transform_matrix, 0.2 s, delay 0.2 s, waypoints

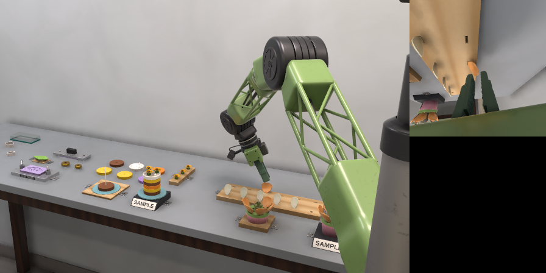R 990 -26 52, -14 -43 -89, 96 -28 -2, 14. Base. Camera -390 433 695, 93 -16 -32, -17 -99 2
matrix: 0.240 0.961 -0.141 0.990 0.858 -0.278 -0.433 -0.026 -0.455 -0.017 -0.890 0.052; gripper: 0.014
base: 0.000 0.000 0.000

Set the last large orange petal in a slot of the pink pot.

matrix: 0.477 0.827 -0.298 0.993 0.872 -0.487 0.043 -0.028 -0.109 -0.281 -0.954 0.051
